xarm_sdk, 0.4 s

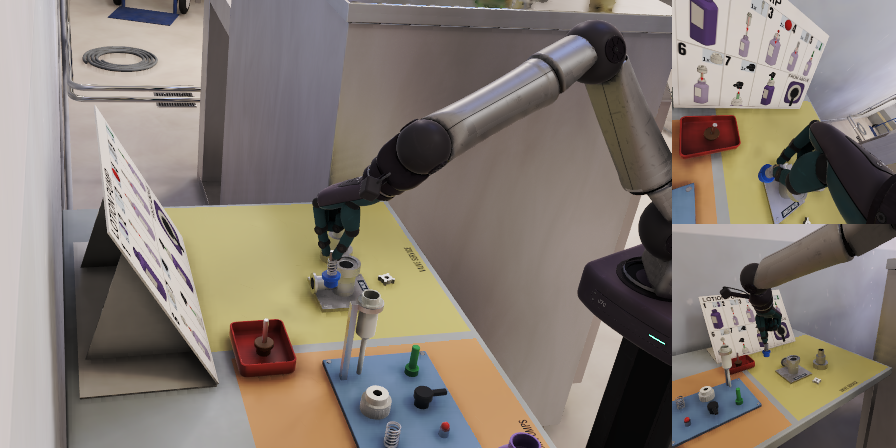R 614 -233 141, 1 0 -100, 43 -90 0, 0, tips 15 37 124, 16 55 126, 7 44 64, -10 42 58, -22 42 52. Base. Camera 1341 668 821, -55 -68 -48, -81 57 11
arm.set_servo_cartesian([614.3, -233.2, 141.4, 179.8, -0.3, 25.5])
arm.set_gripper_position(0)
arm.move_thumb(15.4, 36.8, 124.3)
arm.move_index(16.1, 54.6, 126.3)
arm.move_middle(6.6, 44.2, 64.4)
arm.move_ring(-10.1, 42.2, 57.5)
arm.move_little(-21.8, 41.5, 52.3)
base.move(0.0, 0.0, 0.0)

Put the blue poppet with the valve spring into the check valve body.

arm.set_servo_cartesian([539.2, -285.0, 146.2, 179.9, 0.0, 18.2])
arm.move_thumb(16.4, 42.3, 123.3)
arm.move_index(17.1, 49.2, 124.3)
arm.move_middle(6.6, 44.3, 67.2)
arm.move_ring(-10.2, 41.8, 59.2)
arm.move_little(-20.8, 40.6, 54.0)
base.move(0.0, -0.1, 0.0)
